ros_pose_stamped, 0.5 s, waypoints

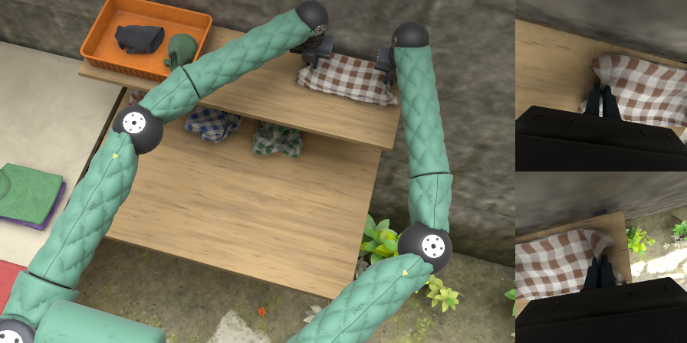R 1023 -397 380, 14 7 -99, 1 -100 -7, 4. L 1018 -180 380, 14 -7 -99, 0 -100 7, 7. Base. Camera -19 -317 1705, 45 12 -89, 28 -96 1
right_pose: {position: {x: 1.0227, y: -0.3966, z: 0.3799}, orientation: {x: -0.997, y: -0.003, z: -0.072, w: 0.037}}
right_gripper: {position: 0.0038}
left_pose: {position: {x: 1.0183, y: -0.1805, z: 0.3801}, orientation: {x: 0.997, y: 0.001, z: 0.069, w: 0.036}}
left_gripper: {position: 0.0073}
base: {forward: 0.0000, left: 0.0000, turn_left: 0.000}

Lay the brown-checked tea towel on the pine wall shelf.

right_pose: {position: {x: 1.0212, y: -0.3970, z: 0.3819}, orientation: {x: -0.997, y: -0.003, z: -0.072, w: 0.037}}
right_gripper: {position: 0.0000}
left_pose: {position: {x: 1.0178, y: -0.1811, z: 0.3801}, orientation: {x: 0.997, y: 0.000, z: 0.069, w: 0.036}}
left_gripper: {position: 0.0047}
